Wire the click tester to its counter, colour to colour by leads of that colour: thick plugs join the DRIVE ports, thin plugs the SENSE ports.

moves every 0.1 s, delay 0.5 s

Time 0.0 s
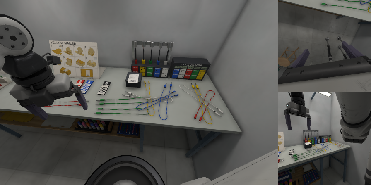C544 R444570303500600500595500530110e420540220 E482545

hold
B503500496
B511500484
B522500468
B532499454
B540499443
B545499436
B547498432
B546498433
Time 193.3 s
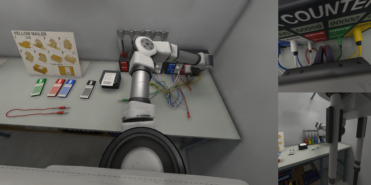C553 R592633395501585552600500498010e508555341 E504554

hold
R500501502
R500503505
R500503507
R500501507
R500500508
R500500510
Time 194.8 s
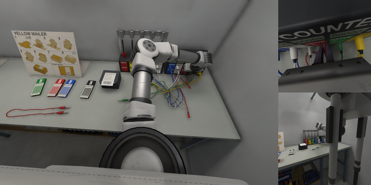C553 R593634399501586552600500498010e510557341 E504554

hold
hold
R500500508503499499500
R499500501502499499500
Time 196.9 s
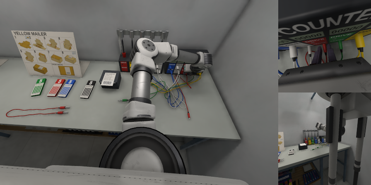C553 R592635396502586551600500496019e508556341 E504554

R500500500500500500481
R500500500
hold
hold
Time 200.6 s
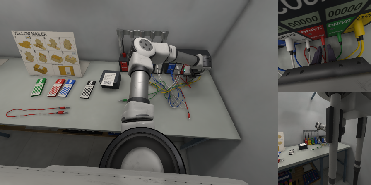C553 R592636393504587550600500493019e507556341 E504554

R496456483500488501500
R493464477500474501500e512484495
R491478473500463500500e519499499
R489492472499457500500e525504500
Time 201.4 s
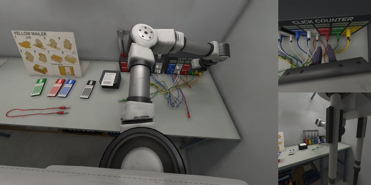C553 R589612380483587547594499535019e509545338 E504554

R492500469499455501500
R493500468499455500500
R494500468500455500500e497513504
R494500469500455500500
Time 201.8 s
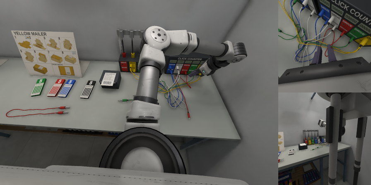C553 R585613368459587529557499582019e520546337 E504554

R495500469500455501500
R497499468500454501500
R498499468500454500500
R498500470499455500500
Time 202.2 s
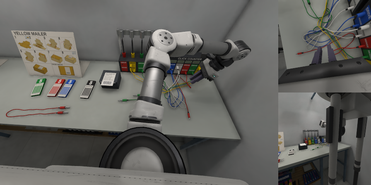C553 R582612354451587497493500600019e522550338 E504554

R498504469499456500500
R498511467500456500500
R498521467500464500500
R497533469500478500500
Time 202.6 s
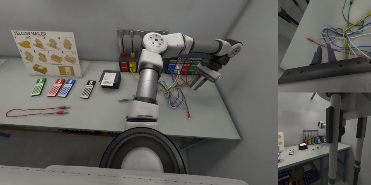C553 R580612341463587466432500573019e513551339 E504554

R497536476500489499500
R497528484
R498516491
R499507497
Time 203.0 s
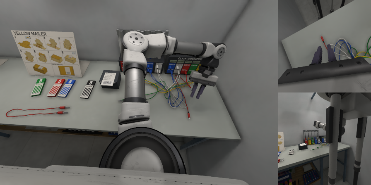C553 R579617327489587451402499520019e497551339 E504554

R500503499
hold
hold
hold
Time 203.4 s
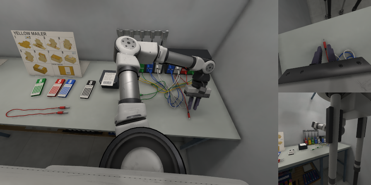C553 R578629319495587451401500511019e493555340 E504554

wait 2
R500508498
R500516496
R501521496499501500500
R501521498
R500518499500500500500
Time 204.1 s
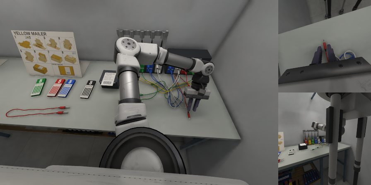C553 R578630319495587451401500511019e493555340 E504554

R500513499
hold
R500502500
R500500501500500500481
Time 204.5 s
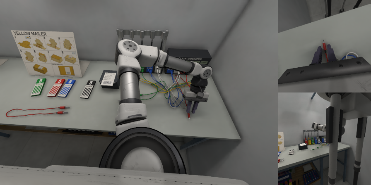C553 R578638318494586450401500512019e495560341 E504554

hold
R500500500
hold
hold
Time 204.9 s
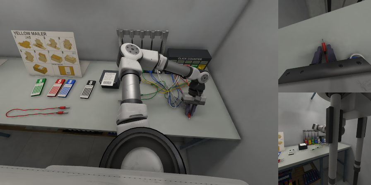C553 R578642317494587450401500512019e495561341 E504554

hold
hold
hold
R500489500
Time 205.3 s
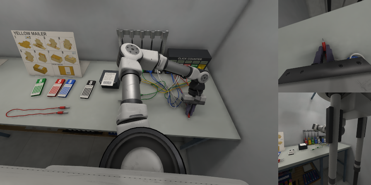C553 R578642318494587450401500512010e495561341 E504554

R500476500
R499463500
R498454501500501500500
R492451505500506500500
R484454510500512501500
R471467519500523501500
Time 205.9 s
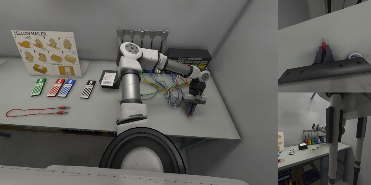C553 R578635317494587450401500512009e495559341 E504554

R460482527500533500500
R453494532500538500500
R451499534500540500500
R451501535500540501500
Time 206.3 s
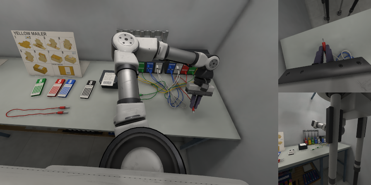C553 R574616320490587451402500520009e491548338 E504554

R452502536501540501500e482495494
R453502536501540500500e480481488
R453501536501540500500e475480485
R454500536501540500500e469489484
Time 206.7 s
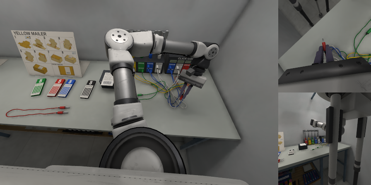C553 R553611334464587465431501573009e486547337 E504554

R455501536500540500500e464494482
R457501535500540500500e460496478
R458500535501540500500e455504475
R459499535501540500500e453507471
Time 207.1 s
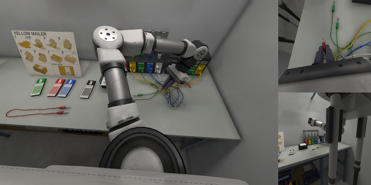C553 R535612348452587488477500597009e477542332 E504554

R459500534501540500500e453503464
R460500534501540500500e455503460
R460499533501539500500
R461499533500539500500
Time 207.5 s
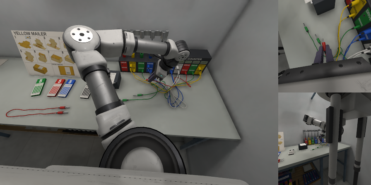C553 R516612364454587518536500593009e459541323 E504554

R462501533501539500500
R465507531501537500500
R469514528501532500500
R478524522501523500500
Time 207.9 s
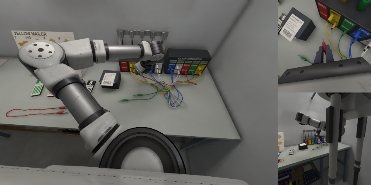C553 R498612379472587541582500558009e439544307 E504554

R486532516501515500500
R494535510
R499534507500502500500
R501527504
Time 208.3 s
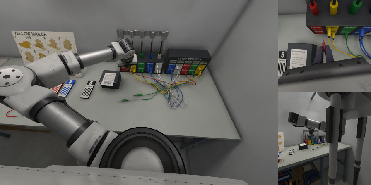C553 R482615392497587550600500507009e427552293 E504554

R500519503
R500511501e501509503
R500506501e500506501
Re501503502
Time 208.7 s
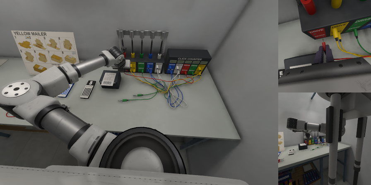C553 R478630398504586550600499493009e426562294 E504554

R500501500
hold
hold
hold
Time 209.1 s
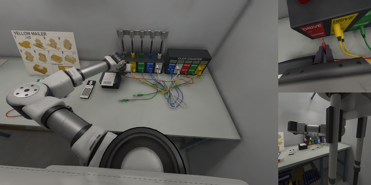C553 R478635398504586550600500493009e426566295 E504554

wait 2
R500500505
R500500510
R500500511
R500500509
R500499506
R500499503500501501500
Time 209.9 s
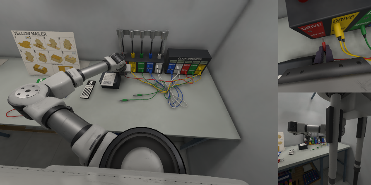C553 R478636399504586550600500493009e426566296 E504554

hold
hold
R500500506
R500500512502500500500
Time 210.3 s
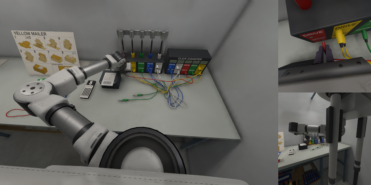C553 R479636403504587550600499494009e428566299 E504554

R501500515503500500500
R501500515504500500500
R500500514
hold
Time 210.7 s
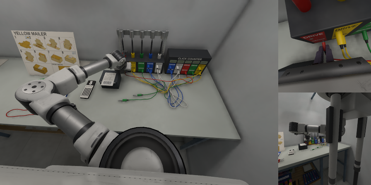C553 R479635403503587549600500493009e429566300 E504554

R500500512
hold
hold
hold
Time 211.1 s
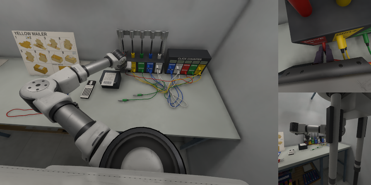C552 R479636406503587550600500493010e430567302 E504554

R500500505502500499500
R500500500500500500500
R500500499
hold
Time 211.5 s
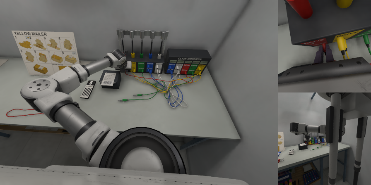C552 R479636407503587550600500493010e430567302 E504554

hold
R500500499500500499510
hold
hold
R500500499
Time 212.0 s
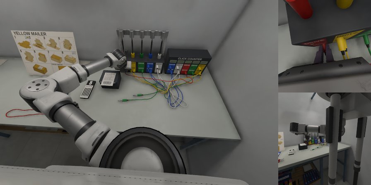C553 R479636406503587550600500493009e430566301 E504554

hold
hold
R500494499
R500484496
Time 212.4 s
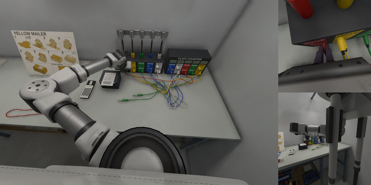C553 R479636406504586550600500493019e429567301 E504554

R500472493
R500461490500499501500
R502459484500492501500
R507464478499482500500
R511475475499475500505e506475500
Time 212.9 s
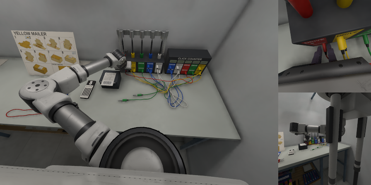C553 R479634405504587550600500493019e429565300 E504554

R513488475499471500500
R513497475499468500500
R514500475500467500500
R514501475500468500500
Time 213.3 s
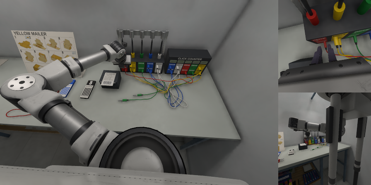C553 R480618400499586550600500502019e429553296 E504554

R514501475499468500500
R514501475499468500500
R515500474500467500500
R516500473500467500500
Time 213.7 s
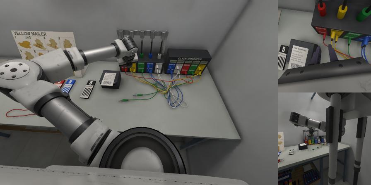C553 R485612389477587544589500545024e435545301 E504554

R516501473499468500500
R517507472499469500500e516509519
R520516469500470500500
R520526470500476499500
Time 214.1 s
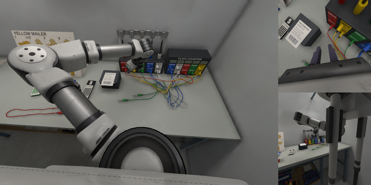C553 R491613377459586529558500582024e444542311 E504554

R518533474500485499500
R513532481500493500500e509513511
R509524488e509500507
R505514494e507493503
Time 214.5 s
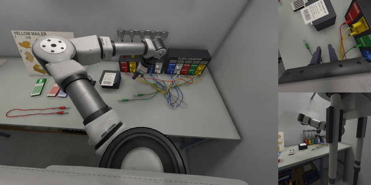C553 R499615365450586507514500599024e451545319 E504554

R502507497e503496501
R500503499499500499500e501499500
hold
R500500500
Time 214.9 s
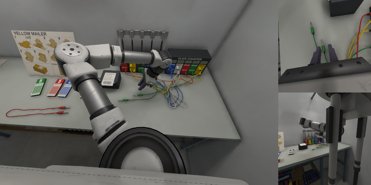C553 R506629354450586498494499600024e455550324 E504554

hold
hold
hold
R499508499
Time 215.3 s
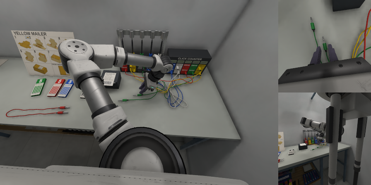C553 R507630354450587497494500600024e456549324 E504554

R497516499
R498520500
R499521500
R500517500
R500512500
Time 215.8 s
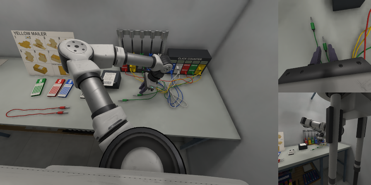C553 R506632354450587497494500600024e456549324 E504554

R500506500
hold
R499501500500500500476
hold
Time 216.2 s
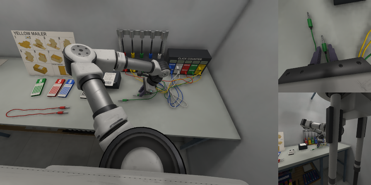C553 R506641354450587497494500600024e457554326 E504554

hold
hold
R500501499
hold
hold
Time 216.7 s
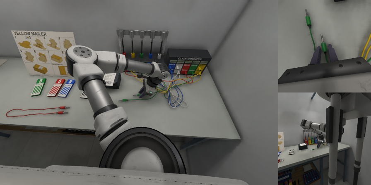C553 R506642354450587497494500600018e457555326 E504554

hold
R499490499
R499478499
R499464500
R501455500
R508452499500503501500
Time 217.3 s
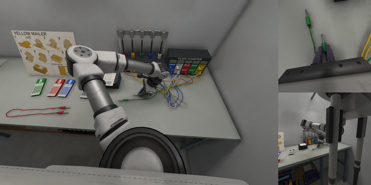C553 R506642354450587497494500600014e457555326 E504554

R516456497500508501500e506479496
R530468495500515500500
R542482494500521500500
R549492493500524501500
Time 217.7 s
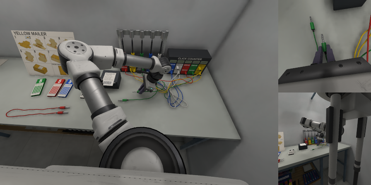C553 R506625354451587498495500600014e455546323 E504554

R551498494500525500500
R552500499500526499500
R553501505500527499500
R553501513500527500500
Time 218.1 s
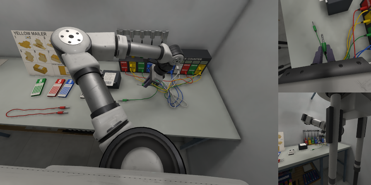C553 R518613351451587508516500599014e462539324 E504554

R551500519500527500500
R549500525500526499500
R547500529500526499500
R546500531501526499500
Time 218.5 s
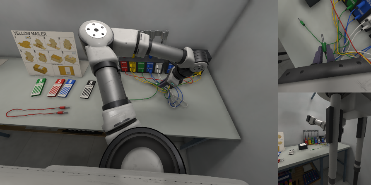C553 R541612351457587526552500585014e478539332 E504554

R546500532501525499500
R545500532500525499500
R545501532500526499500
R545502531501525499500
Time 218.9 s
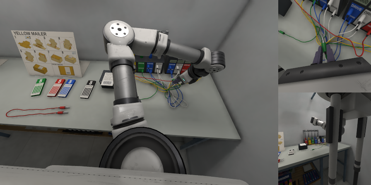C553 R563612361470587540581501558014e492542336 E504554

R543504530501523499500
R534514526500519499500
R524523521500513499500
R512523514501507499500
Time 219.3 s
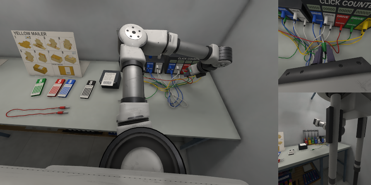C553 R586613376490587548598501519014e501545338 E504554

R505517507
R500510503
R500505502
R500503501
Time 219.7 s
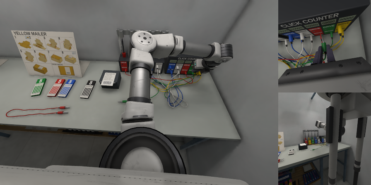C553 R598618385502587549600501495014e509552340 E504554

hold
hold
hold
hold
